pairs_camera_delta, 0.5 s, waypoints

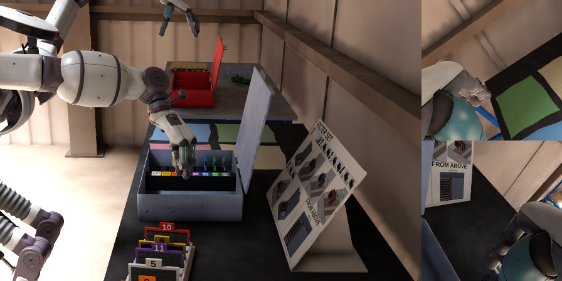R -78 83 1303, 2 95 31, 55 25 -80, 1, tips 22 42 153, 24 74 155, 9 54 93. L -136 -455 2015, -3 94 34, -100 -2 -4, 119, tips 21 13 152, 30 -130 154, 6 -130 154. Base. Camera 1535, 3 -94 -34

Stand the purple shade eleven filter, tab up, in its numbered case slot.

R: position x=-34 y=+59 z=-186 rotation rx=-0.6 ry=+30.5 rz=+12.2 grip=+1 thumb thumb_x=+0 thumb_y=+0 thumb_z=+0 middle middle_x=+0 middle_y=+0 middle_z=-1 | L: position x=+0 y=+0 z=+0 | base forward=+0 left=+0 turn_left=+0.0
